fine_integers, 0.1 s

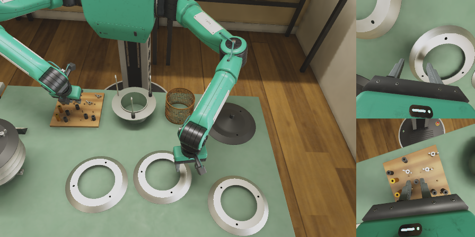R 503 -116 70, -38 1 -92, 0 100 1, 25. L 734 385 50, 0 1 -100, 26 -96 -1, 62. Camera 1215 336 945, -62 -1 -79, -11 99 8
50337,-11594,7023,20,-27473,-80,2494,73414,38533,4967,-31075,-4151,-14,6169

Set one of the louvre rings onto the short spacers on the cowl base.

50331,-11636,6000,15,-27487,-87,2494,73431,38572,4954,-31078,-4153,-11,6169
